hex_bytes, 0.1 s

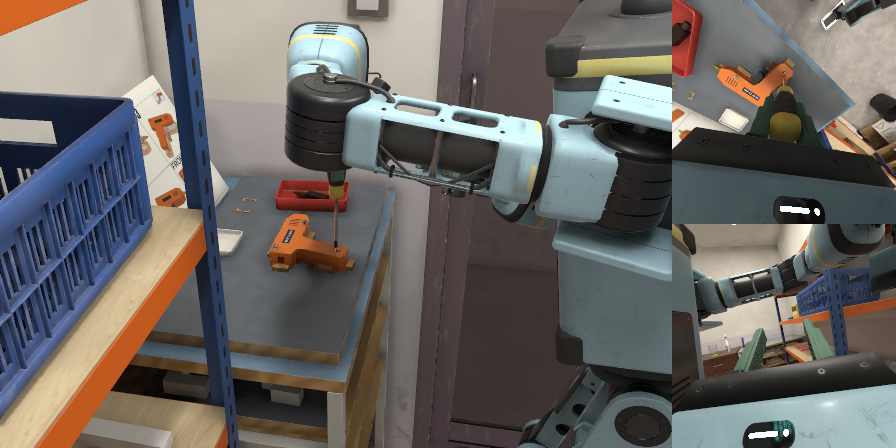R 161 451 977, -47 -42 -78, -86 -1 52, 52. L -5 492 1059, -2 100 -3, 26 -2 -97, 29. Base. Camera 1571, 0 49 87, 100 0 0

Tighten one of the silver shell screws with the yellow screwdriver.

8008008008008008008657FD80C8037F9813548FFC800800800
